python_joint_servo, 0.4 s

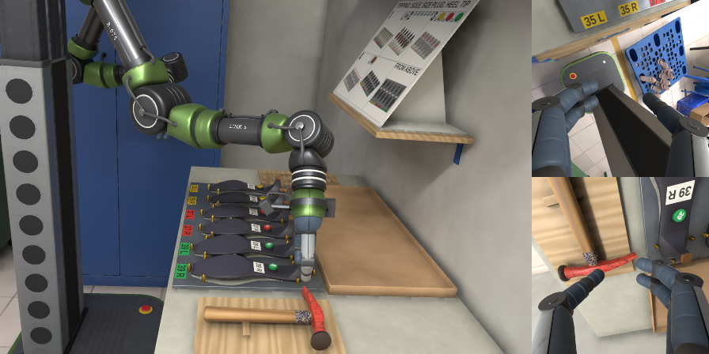R joints 35 28 70 -32 -77 -114, 545 -603 898, 8 3 -100, 14 99 4, 41, tips 0 -30 145, 12 29 147, -12 29 147. L joints -15 -35 138 65 -99 90, 197 26 962, -3 -42 -91, -43 -81 39, 58, tips 0 39 146, 12 -37 147, -12 -37 147. Torso joints 684. Base. Camera 369 -1323 1321, 12 94 -33, 99 -9 9
right.servo_j([0.610, 0.493, 1.219, -0.557, -1.351, -1.991])
right.gripper.move(0.041)
right.move_thumb(0.000, -0.030, 0.145)
right.move_index(0.012, 0.029, 0.147)
right.move_middle(-0.012, 0.029, 0.147)
left.servo_j([-0.268, -0.612, 2.407, 1.136, -1.729, 1.565])
left.gripper.move(0.058)
left.move_thumb(0.000, 0.039, 0.146)
left.move_index(0.012, -0.037, 0.147)
left.move_middle(-0.012, -0.037, 0.147)
torso.move(0.684)
base.move(0.000, 0.000, 0.000)

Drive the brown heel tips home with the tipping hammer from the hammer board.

right.servo_j([0.674, 0.580, 0.968, -0.594, -1.146, -2.079])
right.gripper.move(0.042)
right.move_index(0.012, 0.030, 0.146)
left.move_index(0.012, -0.038, 0.147)
